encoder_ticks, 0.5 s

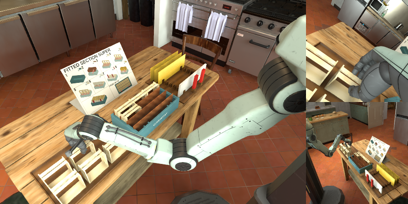R joints -67 27 91 -22 -85 31, 389 576 123, 2 1 -100, 86 52 3, 28, tips 20 31 149, 30 79 150, 8 78 150, -13 48 74. Torso joints 617. Base. Camera -170 447 871, 68 -25 -69, -32 -95 2
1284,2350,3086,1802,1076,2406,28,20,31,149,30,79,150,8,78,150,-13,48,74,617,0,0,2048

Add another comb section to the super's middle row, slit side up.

1285,2375,3125,1803,1017,2382,13,20,39,147,30,75,149,8,74,149,-13,50,70,617,0,0,2048
